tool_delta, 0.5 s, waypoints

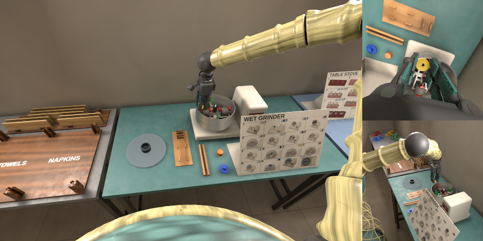R 106 550 637, -1 100 0, -13 0 99, 29. Base. Camera 1616, 0 72 69, 100 0 0

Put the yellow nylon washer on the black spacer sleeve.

R409539514499499500497 B500500500
